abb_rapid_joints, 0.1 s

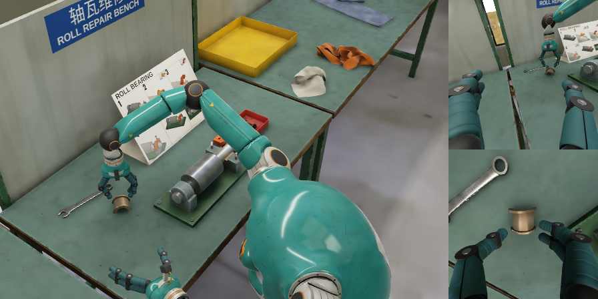R joints -36 132 47 87 -62 70 14, 504 -421 69, 0 0 -100, -100 -7 0, 51, tips 0 -35 145, 12 34 146, -12 33 146. L joints 56 50 -29 138 37 -37 104, 458 -25 195, 50 -87 -7, -85 -47 -23, 126, tips 0 75 145, 12 -74 147, -12 -74 147. Torso joints 392. Base. Camera 416 794 1258, -17 -75 -65, -98 20 2
T_ROB_R: MoveAbsJ [-35.9,131.6,46.6,86.7,-61.6,69.6,13.7], vmax, fine, tool0;
T_ROB_R: g_MoveTo 51.3;
T_ROB_R: Set_thumb [0.0,-34.9,145.2];
T_ROB_R: Set_index [11.5,33.6,146.1];
T_ROB_R: Set_middle [-11.5,33.3,146.1];
T_ROB_L: MoveAbsJ [56.1,49.9,-29.5,138.0,37.1,-36.7,104.4], vmax, fine, tool0;
T_ROB_L: g_MoveTo 126.1;
T_ROB_L: Set_thumb [0.0,75.1,145.4];
T_ROB_L: Set_index [11.5,-74.1,146.5];
T_ROB_L: Set_middle [-11.5,-74.1,146.5];
Set_torso [391.8];
Set_base [0.0,0.0,0.0];

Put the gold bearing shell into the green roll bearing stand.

T_ROB_R: MoveAbsJ [-40.1,131.6,48.8,86.7,-62.9,67.6,14.4], vmax, fine, tool0;
T_ROB_R: g_MoveTo 51.1;
T_ROB_R: Set_thumb [0.0,-34.6,145.3];
T_ROB_R: Set_index [11.5,34.0,146.2];
T_ROB_R: Set_middle [-11.5,33.7,146.1];
